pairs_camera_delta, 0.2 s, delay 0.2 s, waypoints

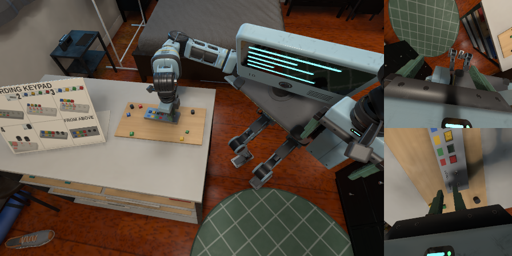R -93 -57 867, 4 54 84, 27 -82 51, 24. L 303 54 417, 4 54 84, -56 -68 47, 110. Base. Camera 766, -4 -54 -84

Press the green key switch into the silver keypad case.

R: position x=+62 y=+44 z=-21 rotation rx=-0.3 ry=-0.7 rz=-1.9 | L: position x=+0 y=+0 z=+0 | base forward=+0 left=+0 turn_left=+0.0
